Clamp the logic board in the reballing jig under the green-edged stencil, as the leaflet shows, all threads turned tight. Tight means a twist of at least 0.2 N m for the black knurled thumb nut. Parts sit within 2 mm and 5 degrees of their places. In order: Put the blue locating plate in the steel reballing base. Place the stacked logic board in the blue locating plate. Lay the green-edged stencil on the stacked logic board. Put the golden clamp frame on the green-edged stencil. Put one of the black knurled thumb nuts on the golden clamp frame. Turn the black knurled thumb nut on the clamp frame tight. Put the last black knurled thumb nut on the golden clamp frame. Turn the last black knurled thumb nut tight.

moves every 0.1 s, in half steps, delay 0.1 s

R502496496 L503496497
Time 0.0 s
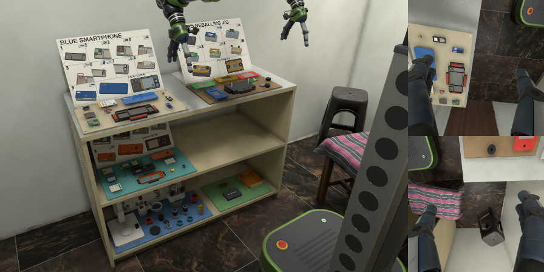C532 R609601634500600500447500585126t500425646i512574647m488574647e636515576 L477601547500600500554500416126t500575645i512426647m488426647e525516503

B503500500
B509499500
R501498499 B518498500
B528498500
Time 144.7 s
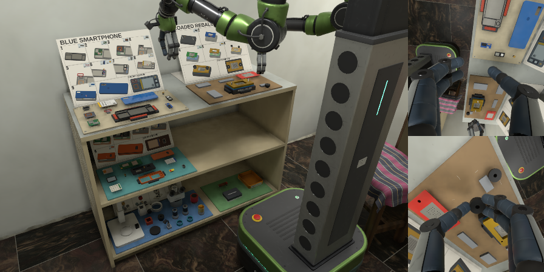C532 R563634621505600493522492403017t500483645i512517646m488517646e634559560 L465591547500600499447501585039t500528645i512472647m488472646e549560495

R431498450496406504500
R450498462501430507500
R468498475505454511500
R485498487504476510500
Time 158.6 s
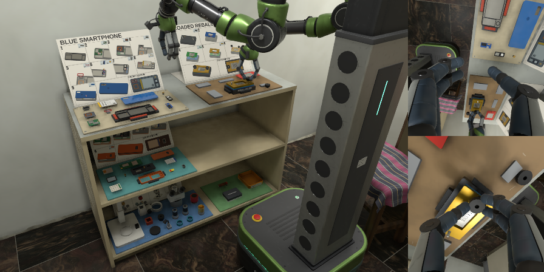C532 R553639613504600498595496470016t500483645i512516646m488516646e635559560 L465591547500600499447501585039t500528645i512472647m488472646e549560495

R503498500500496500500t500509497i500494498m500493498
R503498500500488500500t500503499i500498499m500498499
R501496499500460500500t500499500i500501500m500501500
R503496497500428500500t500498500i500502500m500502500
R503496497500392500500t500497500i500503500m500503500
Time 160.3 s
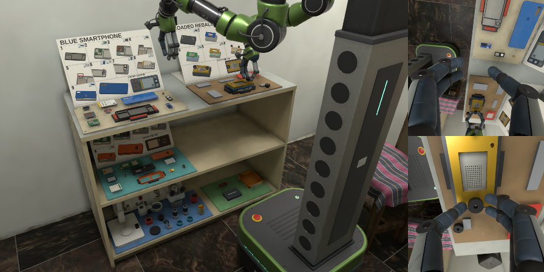C532 R553639613496600504430494571028t500477645i512522647m488522647e609549577 L465591547500600499447501585039t500528645i512472647m488472646e549560495

R506498500502340496500
R504498502503340497500
R504498502503340497500
R504498502503338497500
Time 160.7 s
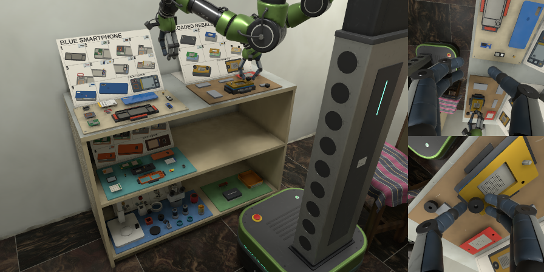C532 R553639613494600498402494479028t500477645i512522647m488522647e611551571 L465591547500600499447501585039t500528645i512472647m488472646e549560495

R504498502504338499500
R503498503503338500500
R503498503503340500500
R501498501504340502500
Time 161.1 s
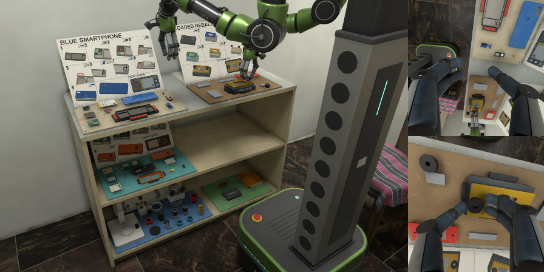C532 R553639613498600494456494410028t500477645i512522647m488522647e621556564 L465591547500600500447501585039t500528645i512472647m488472646e549560495

R501500501504340502500
R500500503504350504500
R499500501504362504500
R497498503505390506500
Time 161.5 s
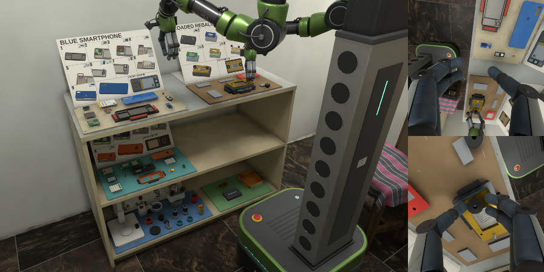C532 R553639612503600494530493405028t500477645i512522647m488522647e632559560 L465591547500600500447501585039t500528645i512472647m488472646e549560495

R498498504505430506500
hold
hold
hold
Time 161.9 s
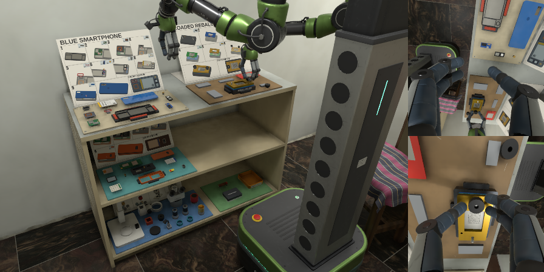C532 R553639613503600497565496424028t500477645i512522647m488522647e635559559 L465591547500600499447501585039t500528645i512472647m488472646e549560495

R501498499499498501500
hold
hold
hold
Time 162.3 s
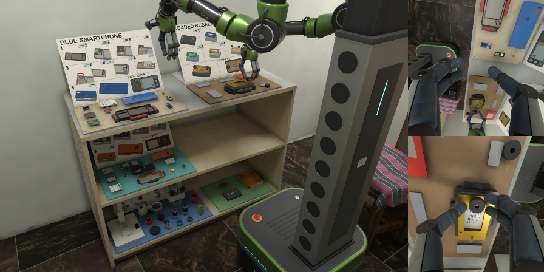C532 R553639613502600497565496424028t500477645i512522647m488522647e635559559 L465591547500600499447501585039t500528645i512472647m488472646e549560495

Rt500503500i500497500m500496500
R501500499500502500500t500510500i500490500m500495500
R501500499500504500500i500495500m500495500
R501500499500506500500t500505500i500495500m500495500
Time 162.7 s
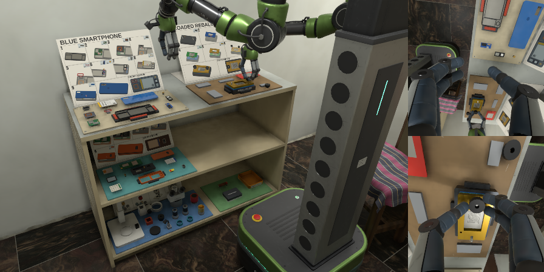C532 R553639613502600497565496424019t500482646i512517647m488519647e635559559 L465591547500600499447501585039t500528645i512472647m488472646e549560495

R503500497500510500500t500502499i500498499m500499499
R503500497500516500500t500506497i500494498m500496498
R504500499500538500500t500511495i500491497m500493497
R504500499499566499500t500514494i500490496m500491497
